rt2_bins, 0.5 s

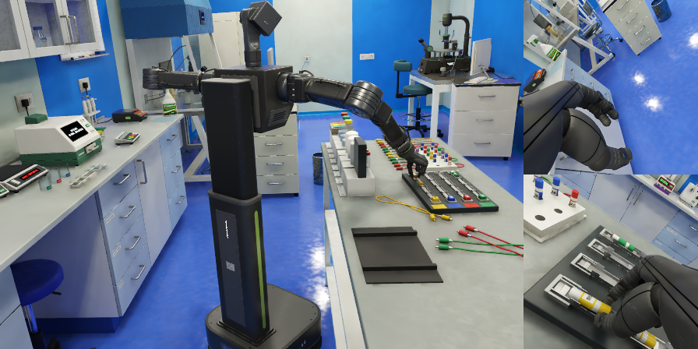R 330 -543 41, 17 14 -97, 64 -77 0, 4, tips 13 26 104, 13 48 105, 6 37 54, -9 35 48, -18 35 44. L 280 532 204, 0 0 -100, -67 -74 0, 36, tips 13 -15 105, 20 -64 105, 6 -64 105, -8 -34 55, -18 -33 50. Base. Camera -1220 -1184 614, 69 64 -32, 66 -75 -6

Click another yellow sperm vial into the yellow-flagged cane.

0 128 128 128 128 128 128 234 127 121 130 127 135 130 128 128 128 128 128 128 128 128 128 128 128 128 128 128 128 141 128 128 128 128 128 128 128 128 128 128 128 128 128 128 128 128 128 128
